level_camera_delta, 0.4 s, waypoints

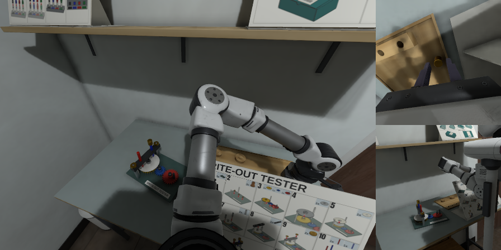R 385 529 232, 0 100 0, -43 0 -90, 38. Base. Camera 1474, 0 63 78, 100 0 0

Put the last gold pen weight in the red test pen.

R500518499501500500500 B500500500
